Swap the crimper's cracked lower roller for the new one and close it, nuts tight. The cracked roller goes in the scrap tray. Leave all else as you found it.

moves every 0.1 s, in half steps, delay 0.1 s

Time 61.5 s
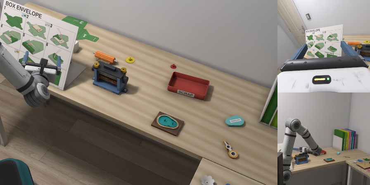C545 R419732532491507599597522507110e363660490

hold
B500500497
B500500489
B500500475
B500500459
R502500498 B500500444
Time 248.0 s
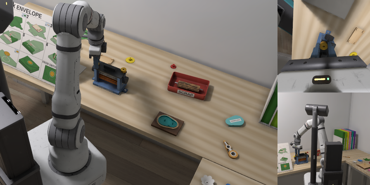C545 R469774568501600500509500600024e456663493

R500502500500500500500
hold
hold
R500502500500498500511
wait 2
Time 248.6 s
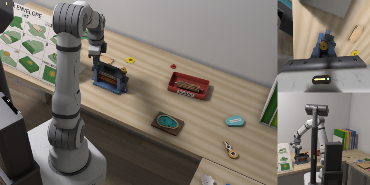C545 R469774568501600500512500599024e456663493

hold
R500500500500492500500
R500500500500456500500
R500500500500416500500
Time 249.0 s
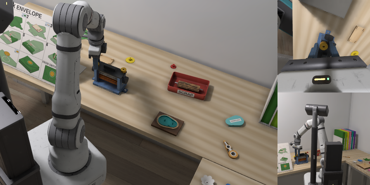C545 R469774568501600500510500600035e456663493

R498500500500394500500
R498498500500388500500
R500498500500388500500
R500498500500388500500
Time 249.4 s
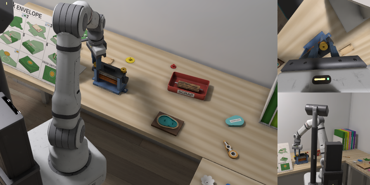C545 R469774568501600500445500584035e455663493

R500500500500388500500
R500500500500388500500
R500500498500388500500
R500498498500388500500
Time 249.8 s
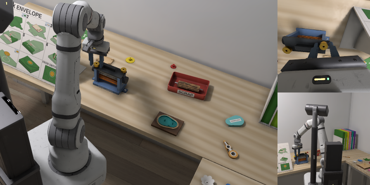C545 R469774568500600500402500519035e456663493

R500498500500388500500
R500500500500388500500
R500500500500388500500
R500500500500388500500
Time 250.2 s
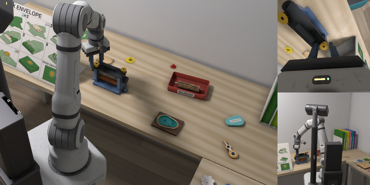C545 R469774568500600500418500443035e456663493

R500498500500388500500
R500500500500388500500
R500498500502388500500
R500500500502388500500
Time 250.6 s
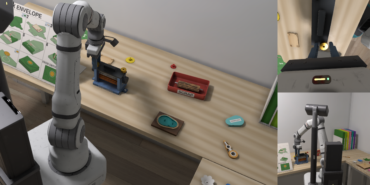C545 R469774568500600500484500401035e456663493

R500498500500388500500
R500500500500388500500
R500500500500388500500
R500500500500396500500
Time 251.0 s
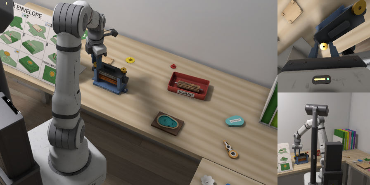C545 R469774568500600500560500420035e456663493

R500498500500434500500
R500498500500474500500
hold
R500500500
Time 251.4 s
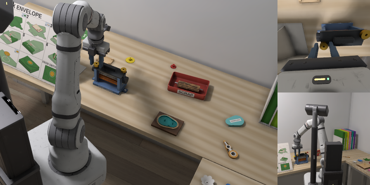C545 R469774568500600500591500458035e456663493

R500500500500500500478
hold
hold
hold
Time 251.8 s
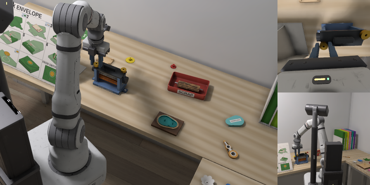C545 R469774568500600500591500458027e456663493

hold
hold
R500500500500508500500
R500500500500544500500
R500500500500584500500
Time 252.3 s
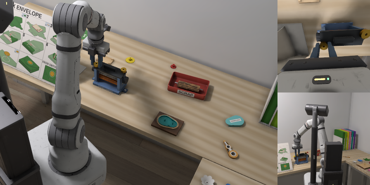C545 R469774568500600500589500453026e456663493

R500500500500608500500
R500500500500612500500
R500500500500612500500
R500500500500612500500
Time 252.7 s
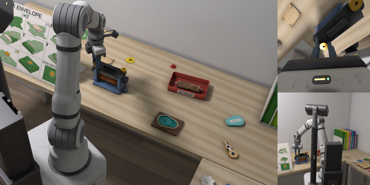C545 R469774568500600500533500406026e456663493

R500500500500612500500
R500500500500612500500
R500500500500612500500
R500500500500612500500
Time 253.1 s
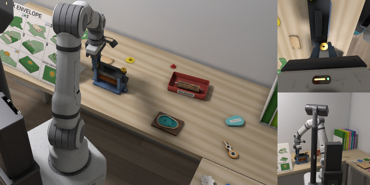C545 R469774568500600500456500410026e456663492

R500500500500612500500
R500500500500612500500
R500500500500612500500
R500500500500612500500
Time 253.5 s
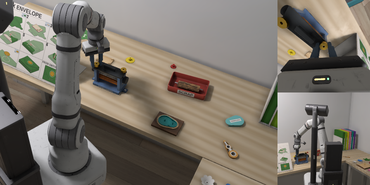C545 R469774568500600500405500469026e455663492

R500500500500612500500
R500500500500612500500
R500500500500612500500
R500500500500612502500
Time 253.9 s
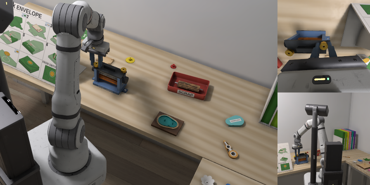C545 R469774568501600500412500547026e455663492

R500502500500612502500
R500502500500612500500
R500502500500612500500
R500502500500604500500
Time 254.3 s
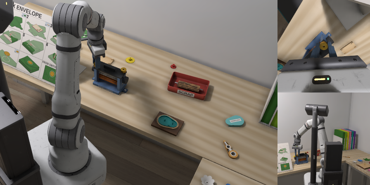C545 R469774568501600500472500596026e455663492

R500502500500568500500
R500500500500528500500
hold
hold
